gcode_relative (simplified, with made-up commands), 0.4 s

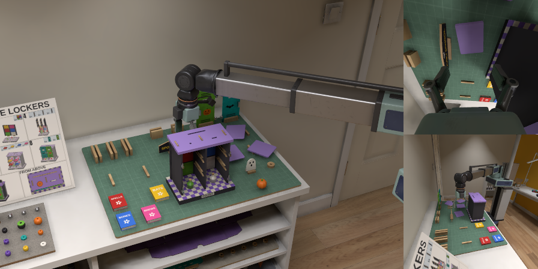R 697 620 110, -1 5 -100, -98 -17 0, 88. Base. Camera -616 1138 1095, 75 -33 -57, -39 -92 1

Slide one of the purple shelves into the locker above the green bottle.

G91 G1 X-2.6 Y-0.1 Z-39.3 A-6.3 B-0.9 C2.2 S87.9
